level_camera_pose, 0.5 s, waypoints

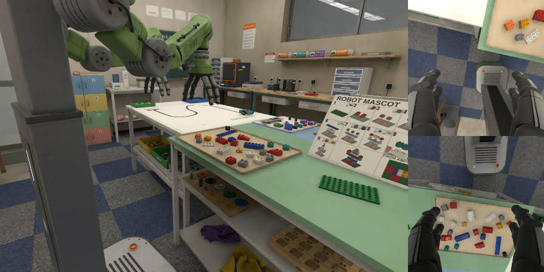R -12 115 851, 0 100 0, -71 0 70, 126, tips 18 -74 147, 18 74 147, -18 74 147, -18 -74 147. L -239 118 1110, 0 100 0, 71 0 -70, 126, tips 18 74 147, 18 -74 147, -18 -74 147, -18 74 147. Base. Camera 369, 0 30 95, 100 -1 0
R497529463500600500429500570126t500500500i500500500m500500500r500500500 L440529528500600500571500430126t500500500i500500500m500500500r500500500 B500500500

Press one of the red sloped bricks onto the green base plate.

R498529463500600500429500570126 L441530528500600500571500430126 B538503633
